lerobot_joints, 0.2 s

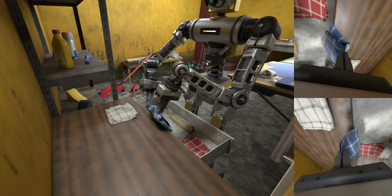R joints 40 21 -54 99 41 -78 -37, 477 -16 909, 32 35 -88, -94 1 -34, 3. L joints 24 6 -27 104 16 -99 -60, 475 74 914, 34 -17 -93, 94 -1 34, 4. Torso joints 483. Base. Camera 809 517 1269, -45 -76 -46, -85 52 -2
{"right_j1.pos": 40.4, "right_j2.pos": 21.2, "right_j3.pos": -54.0, "right_j4.pos": 99.2, "right_j5.pos": 40.8, "right_j6.pos": -77.8, "right_j7.pos": -36.7, "right_grip.pos": 3, "left_j1.pos": 23.9, "left_j2.pos": 5.7, "left_j3.pos": -27.0, "left_j4.pos": 103.6, "left_j5.pos": 15.9, "left_j6.pos": -99.4, "left_j7.pos": -60.0, "left_grip.pos": 3, "t1.pos": 483.1, "forward.pos": 0.0, "left.pos": 0.0, "turn_left.pos": 0.0}

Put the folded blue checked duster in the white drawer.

{"right_j1.pos": 42.6, "right_j2.pos": 19.2, "right_j3.pos": -53.5, "right_j4.pos": 92.5, "right_j5.pos": 44.0, "right_j6.pos": -76.9, "right_j7.pos": -40.4, "right_grip.pos": 1, "left_j1.pos": 26.9, "left_j2.pos": 4.7, "left_j3.pos": -26.3, "left_j4.pos": 97.1, "left_j5.pos": 17.1, "left_j6.pos": -98.2, "left_j7.pos": -60.9, "left_grip.pos": 0, "t1.pos": 483.1, "forward.pos": -0.2, "left.pos": 0.0, "turn_left.pos": 0.0}
